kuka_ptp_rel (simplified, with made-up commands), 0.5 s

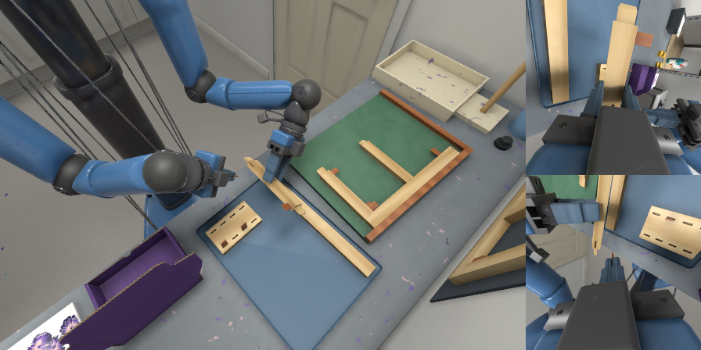R joints -33 8 113 33 -105 20, 375 111 192, -11 55 -83, 40 -74 -54, 2. L joints 26 -1 110 50 -108 -4, 438 207 151, 22 -70 -68, -2 -70 71, 35. Torso joints 734. Base. Camera 705 -31 776, -40 31 -86, 66 75 -4

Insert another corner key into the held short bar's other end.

R: PTP_REL {A1 -2.44, A2 -4.89, A3 3.49, A4 1.02, A5 14.03, A6 22.86}
R: GRIP(0.0)
L: PTP_REL {A1 0.01, A2 0.09, A3 -0.17, A4 0.00, A5 0.01, A6 -0.04}
L: GRIP(0.0)
